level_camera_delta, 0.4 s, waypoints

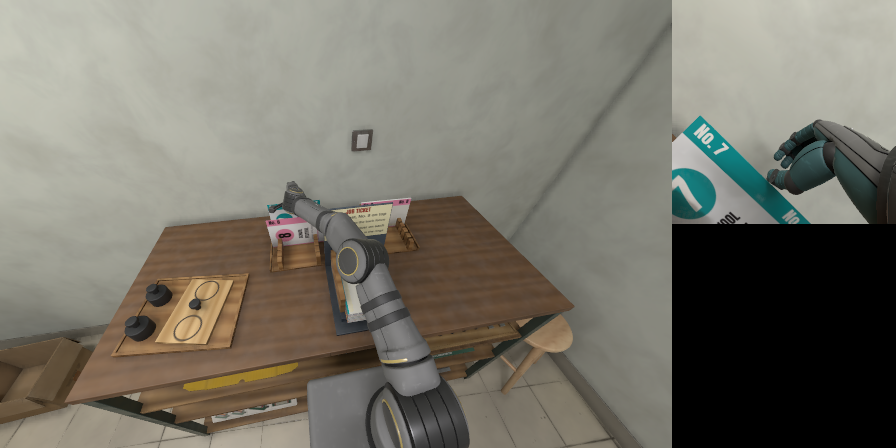R -168 515 727, -8 87 49, -14 -49 86, 12, tips 13 27 104, 18 52 105, 3 51 105. Base. Camera 695, 0 67 74, 100 0 0

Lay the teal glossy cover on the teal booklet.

R500536500492499499499t500500500i500501500 B500500500
